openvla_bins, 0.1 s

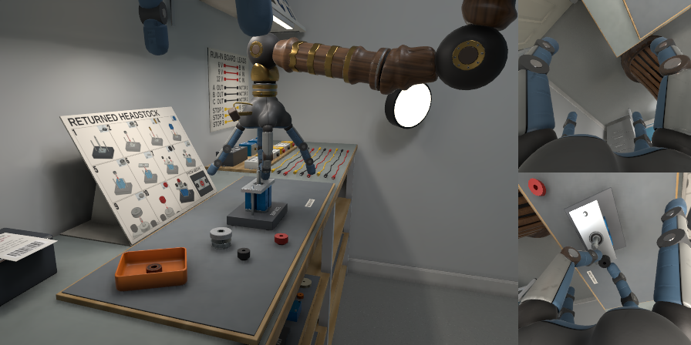R 13 -5 894, 0 98 22, -11 -22 97, 20, tips 0 -20 179, 128 0 172, 0 20 179, -118 0 176. L -112 -102 232, 0 97 23, 15 -22 96, 195, tips 0 110 179, 110 0 179, 0 -110 179, -110 0 179. Base. Camera 322, 0 -97 -23

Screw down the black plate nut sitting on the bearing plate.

128 128 128 128 119 126 29 128 127 128 128 128 128 128 129 128 128 128 128 128 128 128 128 128 128 255 128 128 128 128 128 128 128 128 128 128 128 128 128 128 128
